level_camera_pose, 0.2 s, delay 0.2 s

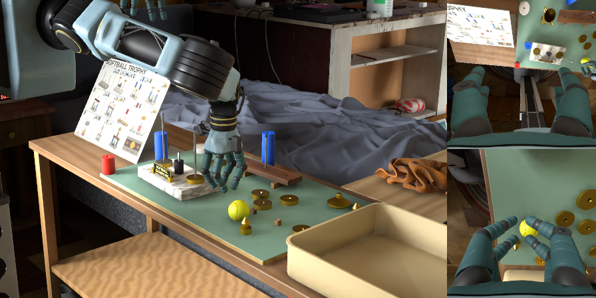R -2 555 1424, 0 100 0, 75 0 67, 11, tips 19 -14 131, 19 14 131, -19 14 131, -19 -14 131. L -217 211 1794, 0 100 0, 70 0 -72, 112, tips 19 66 131, 19 -66 131, -19 -66 131, -19 66 131. Base. Camera 654, 0 31 95, 100 0 0
R500639606500600500575500567011t500500500i500500500m500500500r500500500 L446553698500600500570500428112t500500500i500500500m500500500r500500500 B500500500

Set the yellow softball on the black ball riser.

R508641604500600500574500567011m500499500
